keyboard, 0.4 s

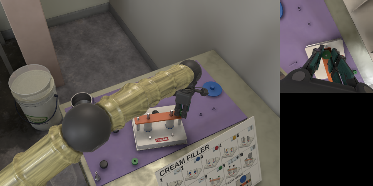R 174 986 722, 0 100 0, -36 0 -93, 24. Base. Camera 1132, 0 77 64, 100 0 0

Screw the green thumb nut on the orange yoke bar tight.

> s1 z10
